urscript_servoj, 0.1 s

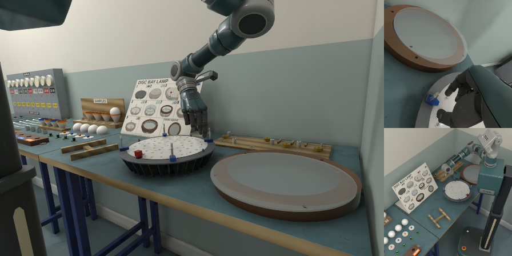R joints 54 57 -87 103 76 -104 -150, 344 -297 85, 4 -10 -99, -93 -38 0, 15, tips 15 26 124, 15 68 125, 6 43 73, -10 39 65, -22 38 59. Torso joints 823. Base. Camera -351 -407 249, 96 20 -21, 19 -98 -5
servoj([0.9388, 0.9889, -1.5160, 1.7968, 1.3246, -1.8144, -2.6213])
rq_move(216)
set_thumb([0.015, 0.026, 0.124])
set_index([0.015, 0.068, 0.125])
set_middle([0.006, 0.043, 0.073])
set_ring([-0.010, 0.039, 0.065])
set_little([-0.022, 0.038, 0.059])
set_torso([0.823])
set_base([0.000, 0.000, 0.0000])

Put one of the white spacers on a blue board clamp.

servoj([0.9557, 1.0034, -1.5041, 1.8241, 1.3424, -1.8396, -2.6130])
rq_move(217)
set_thumb([0.015, 0.025, 0.124])
set_ring([-0.010, 0.040, 0.066])
set_little([-0.021, 0.038, 0.059])
set_base([0.000, 0.000, -0.0001])
